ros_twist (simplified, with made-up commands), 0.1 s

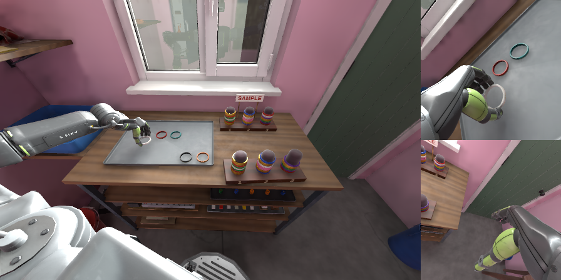R 449 -383 355, 0 0 -100, 100 0 0, 96, tips 15 -12 123, 21 106 124, 4 106 125, -13 107 122, -28 104 102. L 428 517 56, -1 0 -100, -97 -25 1, 53, tips 15 -13 124, 21 -81 125, 4 -81 126, -12 -76 122, -28 -90 109. Base. Head 23 43. Camera 97 33 511, 67 28 -68, 39 -92 0

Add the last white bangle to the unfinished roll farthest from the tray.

right_twist: {linear: {x: 0.000, y: 0.000, z: 0.000}, angular: {x: 0.00, y: 0.00, z: 0.00}}
right_gripper: {position: 0.096}
right_thumb: {thumb_x: 0.000, thumb_y: 0.000, thumb_z: 0.000}
right_index: {index_x: 0.000, index_y: 0.000, index_z: 0.000}
right_middle: {middle_x: 0.000, middle_y: 0.000, middle_z: 0.000}
right_ring: {ring_x: 0.000, ring_y: 0.000, ring_z: 0.000}
right_little: {little_x: 0.000, little_y: 0.000, little_z: 0.000}
left_twist: {linear: {x: 0.023, y: -0.221, z: 0.104}, angular: {x: 0.00, y: -0.01, z: -0.04}}
left_gripper: {position: 0.038}
left_thumb: {thumb_x: 0.000, thumb_y: 0.000, thumb_z: 0.000}
left_index: {index_x: 0.000, index_y: 0.000, index_z: 0.000}
left_middle: {middle_x: 0.000, middle_y: 0.000, middle_z: 0.000}
left_ring: {ring_x: 0.000, ring_y: 0.000, ring_z: 0.000}
left_little: {little_x: 0.000, little_y: 0.000, little_z: 0.000}
cmd_vel: {linear: {x: 0.000, y: 0.000}, angular: {z: 0.00}}
head: {pan: 0.00, tilt: 0.00}
